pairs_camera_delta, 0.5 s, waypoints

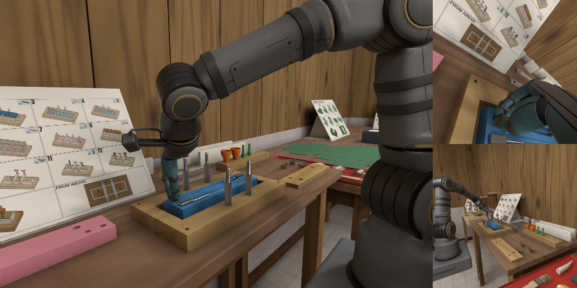R -81 95 479, 6 98 20, -31 -17 94, 1, tips 12 33 104, 20 45 105, 5 46 105. Base. Camera 238, -1 -98 -18

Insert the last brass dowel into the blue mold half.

position x=+0 y=+3 z=+1 grip=-1 thumb thumb_x=-1 thumb_y=+4 thumb_z=-1 index index_x=+0 index_y=-2 index_z=+0 middle middle_x=+0 middle_y=-3 middle_z=-1 | base forward=+0 left=+0 turn_left=+0.0
